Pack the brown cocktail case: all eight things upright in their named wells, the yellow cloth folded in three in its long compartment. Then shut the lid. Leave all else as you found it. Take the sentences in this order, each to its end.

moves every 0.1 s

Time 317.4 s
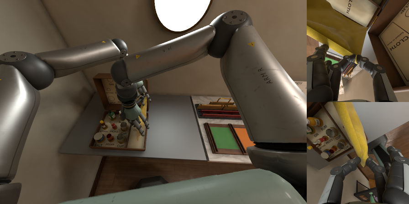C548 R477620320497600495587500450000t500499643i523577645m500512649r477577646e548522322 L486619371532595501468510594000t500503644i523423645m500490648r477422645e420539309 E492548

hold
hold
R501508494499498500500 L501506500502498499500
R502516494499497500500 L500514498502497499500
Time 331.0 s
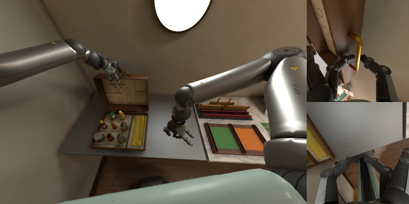C548 R533645313500600500594500467028t500476645i523603629m500522647r477600632e597540320 L444601408528573562504435576012t500515645i523398629m500485646r477397629e392537295 E492548

Lt500495500m500504500
Lt500500499m500504500
L500499499t500501499m500504500
Lm500505500
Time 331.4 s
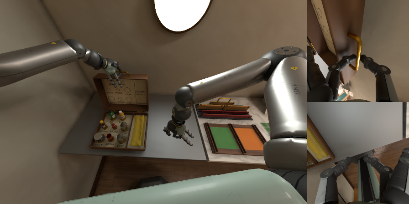C548 R533645314500600500594500467028t500476645i523603629m500522647r477600632e597540320 L444601408528573562504434575007t500514645i523398629m500489647r477397629e392537295 E492548

Lt500494498i500500501m500508497
Lt500482492i500502502m500524486r500503502
Lt500473486i500506505m500535475r500506505
Lt500474485i500506505m500536474r500506505
Lt500481488i500506505m500530478r500506505
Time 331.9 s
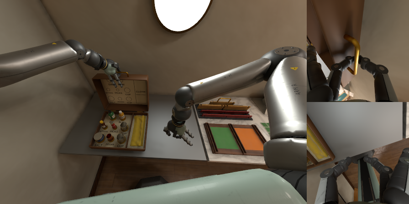C548 R533645313500600500594499467028t500476645i523603629m500522647r477600632e597540320 L444601408528573562504434575000t500504641i523402633m500495644r477402633e392537295 E492548

R500499498 Lt500482489i500506505m500534475r500506505
L501498494t500506503i500495496m500501500r500494495
L502497490500501499500t500495498i500497497m500518491r500496497
L502496483t500485491i500502501m500532478r500498498
